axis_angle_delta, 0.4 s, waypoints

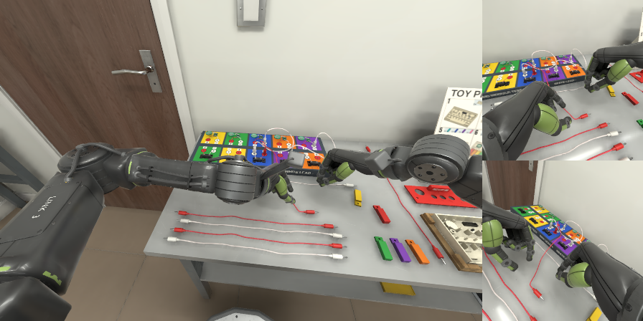R 450 -178 101, 0 31 -95, 92 37 12, 0, tips 15 43 125, 16 54 125, 7 44 69, -10 41 62, -21 40 56. L 410 -92 85, -2 -60 -80, -100 -1 3, 11, tips 15 -29 124, 15 -66 126, 6 -44 74, -10 -41 66, -22 -40 59. Base. Head 6 42. Camera 105 7 469, 74 7 -67, 10 -100 0

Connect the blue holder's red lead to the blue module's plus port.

right position: -4.3 -1.9 -6.0; rotation: 0.28 0.52 -0.80 16.2; gripper: 0.0; thumb: 0.0 0.5 -0.2; index: 0.0 -0.5 -0.2; middle: 0.0 0.0 0.0; ring: 0.0 0.1 -0.1; little: 0.0 0.0 0.0
left position: -1.0 -6.2 -4.5; rotation: -0.70 0.08 0.71 3.5; gripper: 1.1; thumb: 0.0 0.0 0.0; index: 0.0 0.0 0.1; middle: 0.0 0.0 -0.1; little: 0.0 0.0 0.0
base: 0.0 0.0 0.0
